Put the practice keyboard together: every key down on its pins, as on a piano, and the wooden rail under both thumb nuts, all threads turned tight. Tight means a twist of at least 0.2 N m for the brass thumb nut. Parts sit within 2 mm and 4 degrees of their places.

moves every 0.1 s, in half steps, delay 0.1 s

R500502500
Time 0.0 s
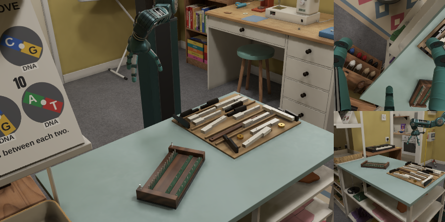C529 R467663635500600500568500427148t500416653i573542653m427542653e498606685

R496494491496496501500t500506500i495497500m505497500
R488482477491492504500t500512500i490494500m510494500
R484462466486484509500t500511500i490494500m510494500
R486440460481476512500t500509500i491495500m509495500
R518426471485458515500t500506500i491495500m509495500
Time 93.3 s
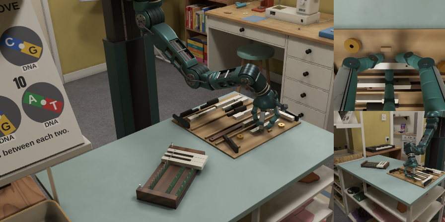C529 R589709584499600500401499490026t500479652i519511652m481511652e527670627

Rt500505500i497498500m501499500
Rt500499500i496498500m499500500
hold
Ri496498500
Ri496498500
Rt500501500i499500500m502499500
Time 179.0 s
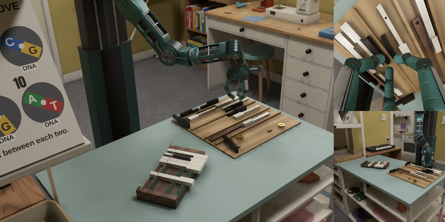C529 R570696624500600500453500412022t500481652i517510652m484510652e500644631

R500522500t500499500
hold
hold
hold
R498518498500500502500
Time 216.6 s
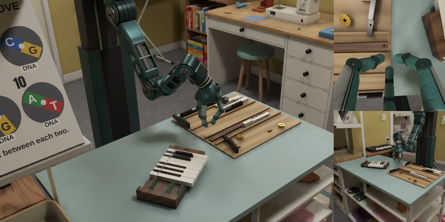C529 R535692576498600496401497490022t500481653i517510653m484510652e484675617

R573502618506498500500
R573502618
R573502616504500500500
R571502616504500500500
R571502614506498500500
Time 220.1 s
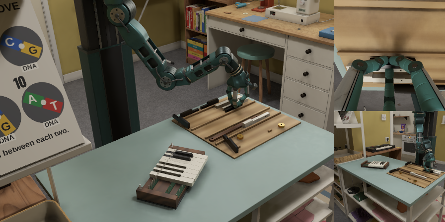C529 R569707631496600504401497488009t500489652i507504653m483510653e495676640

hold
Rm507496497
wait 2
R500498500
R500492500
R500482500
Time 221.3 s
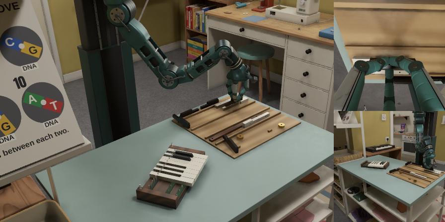C529 R569696630497600504401497489007t500492652i507504652m484509653e498673639

R463446439500516500500
R443460411500522500500
R432480394500526500500
R428494388500528500500
R428502388500530502500
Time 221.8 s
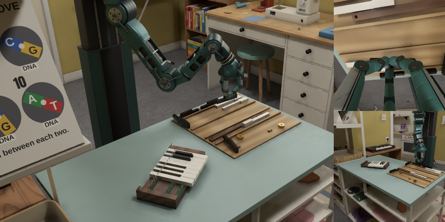C529 R555687609499600505400498508007t500492652i507504652m484509653e494674629

R428502388500530502500
R428504388500530500500
R427504386500530500500
R427504386502530502500
R427502386502530502500
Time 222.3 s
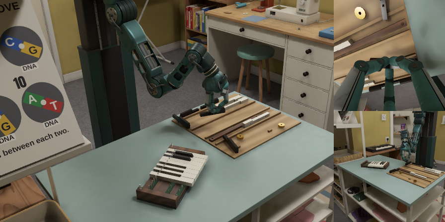C529 R536687580500600507406498534007t500492652i507504652m484509653e485674617

R429502386500528500500
R427502386498528500500
R427504386500530500500
R427502386500530500500
R428502388500530502500
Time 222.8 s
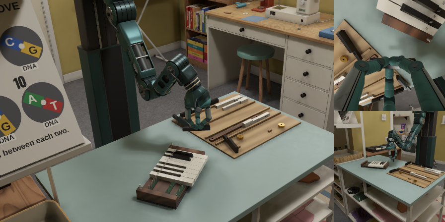C529 R518688550502600508418497557007t500492652i507504652m484509653e477670603

R428502388500530502500
R430502390500528500500
R432504392500528500500
R437504403500526500500
R448508418500522502500
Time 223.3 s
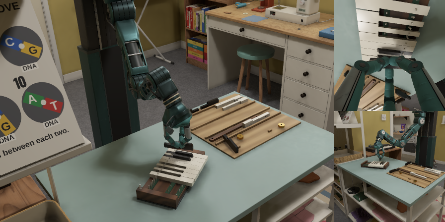C529 R500688523504600509435495576007t500492652i507504652m484509653e469659588

R462522441500516502500
R479538462498510500500
R491544483498504500500
R500538496
R502524500
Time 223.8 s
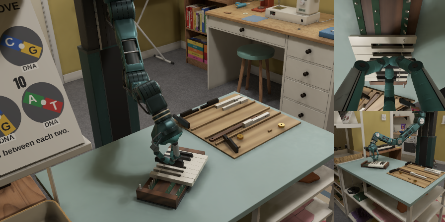C529 R494696514504600509441495581007t500492652i507504652m484509653e467656585

hold
hold
hold
R500498502500498502500
R502496504502498504500
R502494506502496506500
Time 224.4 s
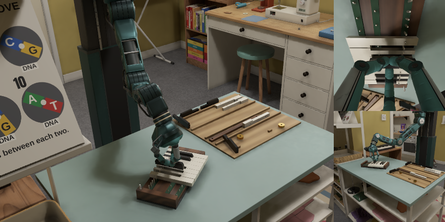C529 R494696514502600509441494580007t500492652i507504652m484509653e467656585

R502494506502496506500
R500498502
R500504500
R500510500
R500510500
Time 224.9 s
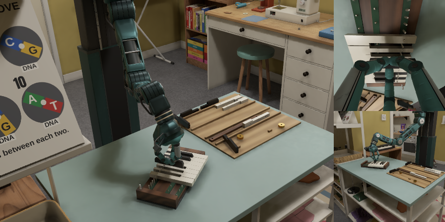C529 R494696515500600510439492579007t500492652i507504652m484509653e468656585

R500510500
R500510500
R500512500
R500510500
R500508500
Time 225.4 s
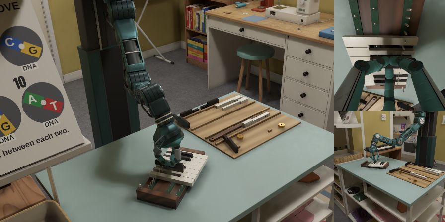C529 R494698515500600510439492579007t500492652i507504652m484509653e468657585

hold
hold
R500506500
R500508500
R500512502
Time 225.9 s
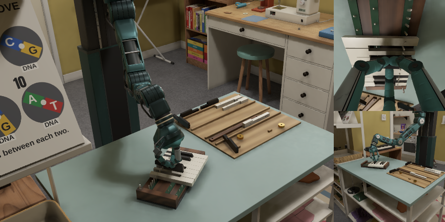C529 R494699515500600510439492579006t500492652i507504652m484509653e468657585

R500514502
R498516500
R498518500t500503498i496498497
Rt500500499i499500499m505497498
Rt500493500i506503500m502499499
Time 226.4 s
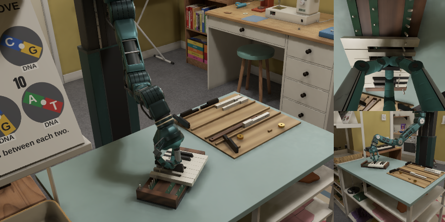C529 R494700515500600509439493579007t500492652i507504652m483510653e468657585

Rt500489501i510506501m500500499
Rt500489501i511506501
Rt500491501i509505501
Rt500497500i504502500
Ri501500500
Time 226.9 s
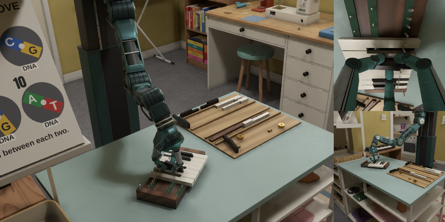C529 R494701515500600510439492579024t500479653i518510652m483510652e468657586

Rt500501500
R502498500
R502494500
R502486500
R500482500
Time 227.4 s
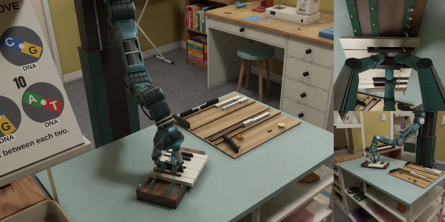C529 R494700515500600510439492579023t500480653i518510652m483510652e468657586

R500486500
hold
hold
hold
hold
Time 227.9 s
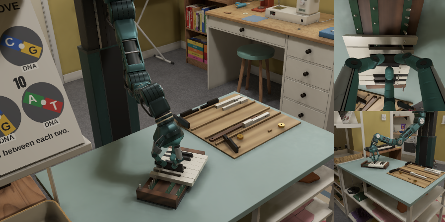C529 R494697515500600510439492579023t500480653i518510652m483510652e468656585

hold
hold
R500498500
R502496498
R512498495
R525502492500500502500
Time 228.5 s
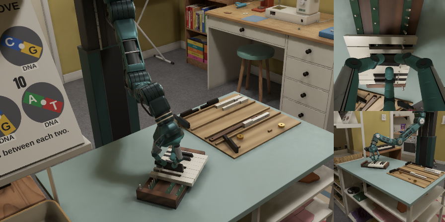C529 R495697515500600510439492579023t500480653i518510652m483510652e468656585

R531504488
R531506488
R529506488
R527504488500500500500
R519508491
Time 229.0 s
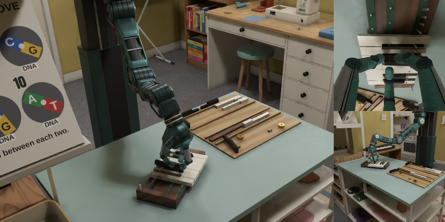C529 R502698512499599510440491579023t500480653i518510652m483510652e473650582

R508512497
R500514500
R500514502
R500514500
R502514500
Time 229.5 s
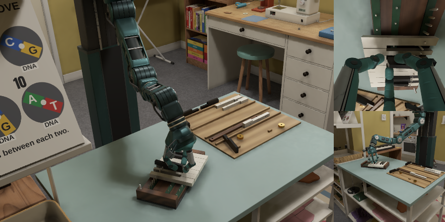C529 R503700511499599510439491579023t500480653i518510652m483510652e473650582

R500510498
hold
R498502498
R498502496
R498502496
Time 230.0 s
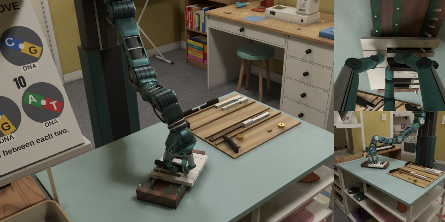C529 R503701511499599510440491579023t500480653i518510652m483510652e473650582

R498502496
R498502496
hold
R500502498
R500500498
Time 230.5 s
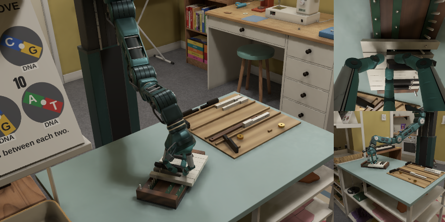C529 R503702510499599510440491579023t500480653i518510652m483510652e473649581

R500496500
R500488500
R500480500
R500474500
R500482500
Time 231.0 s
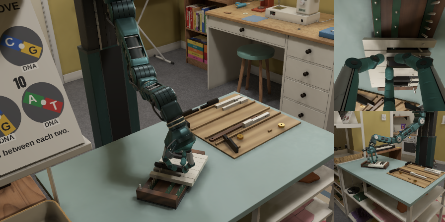C529 R503697510499600510439491579023t500480653i518510652m483510652e473648581

hold
hold
hold
R491504511500498498500
R482504523498498496500
R476506528498500494500
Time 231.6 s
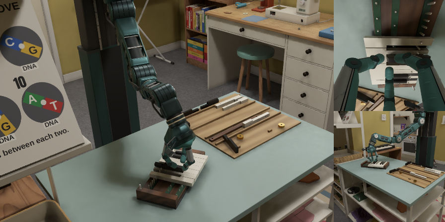C529 R502697511499600510439492579023t500480653i518510652m483510652e472652582

R476504528
R476506526500500496500
R480508525498500496500
R487510517
R493512508
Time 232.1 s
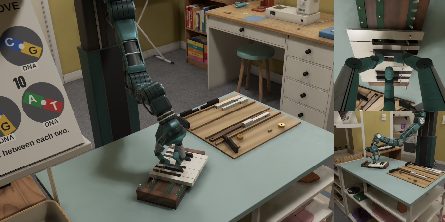C529 R496698518504600508439496579023t500480653i517510652m483510652e467661589

R498514500
R500514498
R500506498
R498496500
R498486500
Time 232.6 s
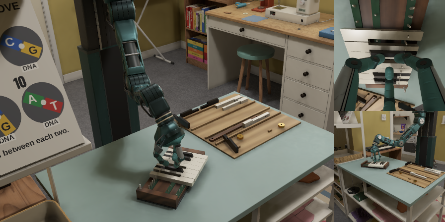C529 R496699518504600508439496579023t500480653i517510652m483510652e467661589

R500478500
R502484500
hold
hold
hold
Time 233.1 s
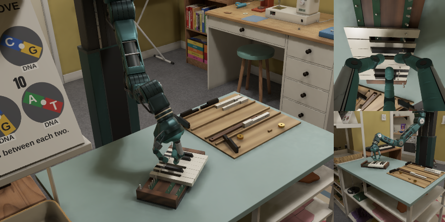C529 R496696518504600508439496579023t500480653i517510652m483510652e467660588

R506486506500498498500t500501500i499500500
R511474517500496498500t500498500i501501500m498501500
R527478542500490498500
R543494569500482500500
R557502595498476500500
R566502609498474498500t500502500i498499500m502499500
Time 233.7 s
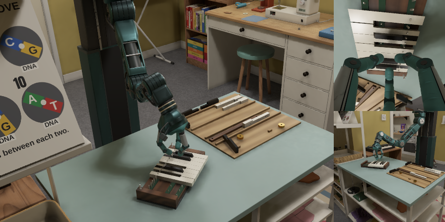C529 R502692528504600508432497573026t500478653i518511652m482511652e470666595

R571502618498472496500t500504499i496498499m503498499
R573502620500470498500t500502500i499499500m501500500
R571502620500470498500t500502499i498499499m502499499
R571504620500470498500t500500501i501500501m500500501
R571504620500470496500
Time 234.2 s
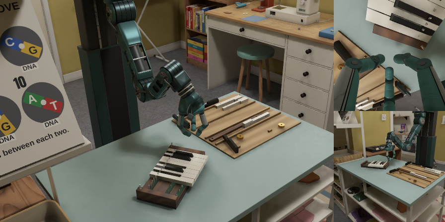C529 R520692558504600506416500554021t500481652i516509652m484509651e476675611

R573502622500470498500
R573500620498472498500
R573502620498472498500
R571504618500472496500
R573502620500470496500
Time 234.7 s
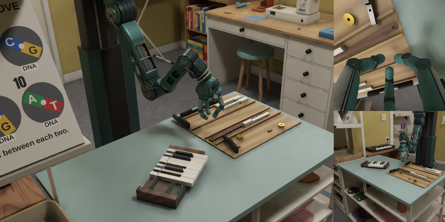C529 R538692589504600505405503530022t500481653i517510653m483510653e482679625

R573500620498470498500
R573500620498470498500
R571502618498472496500
R567502614498472496500
R560504601500474498500
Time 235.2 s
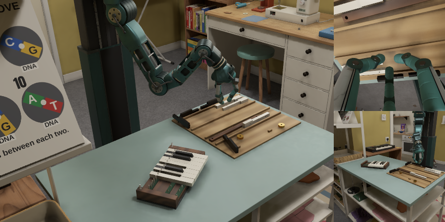C529 R557692620505600504400505505022t500481653i517510653m483510653e490678637

R553510588500478498500
R539526563500484498500
R525542540500490498500
R511546519
R504540506
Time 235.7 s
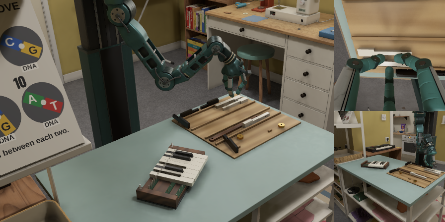C529 R567697637505600504401506489022t500481653i517510653m483510653e492678643

R500524500
hold
hold
hold
R500512500
R500522500
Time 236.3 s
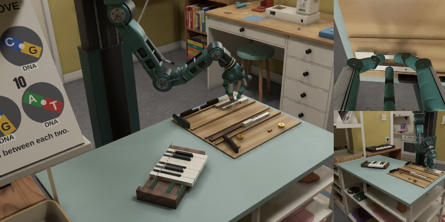C529 R568701637506600505401506489022t500481653i517510653m483510653e490679643

R500526498
R500526498498500500500
R500524498
R500522500
R500518500
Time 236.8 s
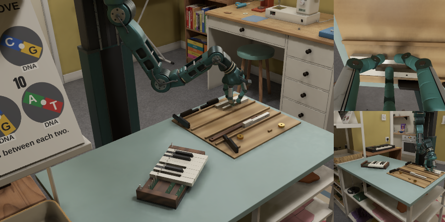C529 R568707637506600504401506489022t500481653i517510653m483510653e488680643

R500514500
R500510500
hold
R500504500
Rt500504500i497498500m503499500
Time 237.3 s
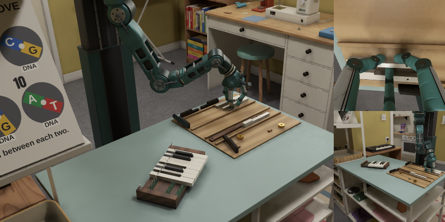C529 R568709637506600504401506489022t500481653i517510653m483510653e487680643

Rt500506500i495497500m504497500
Rt500507500
Rt500502499i495497499m501500499
Ri494497499m500500499
Ri494497499
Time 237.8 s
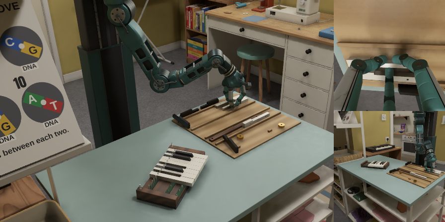C529 R568709637506600504401506489014t500486653i512507653m484509653e487680643

Ri495497500
Rt500503499i497498498m504498498
Rt500505498i495497496m507496497
hold
hold
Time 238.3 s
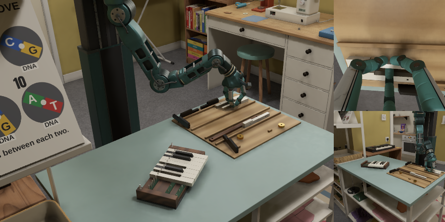C529 R568709637506600504401506489010t500489651i509505652m484509653e487680643

R500498500
R500492500
R500484500
R500476500
R500468500
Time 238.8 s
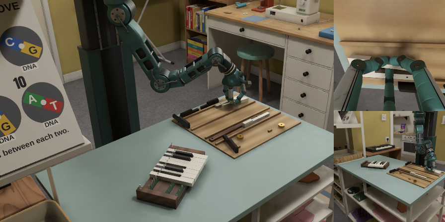C529 R568706637506600504401506489009t500489651i508505651m484509653e488680643

R500460498
R495446490
R486436475500504502500
R468438443502512502500
R451450412502520500500
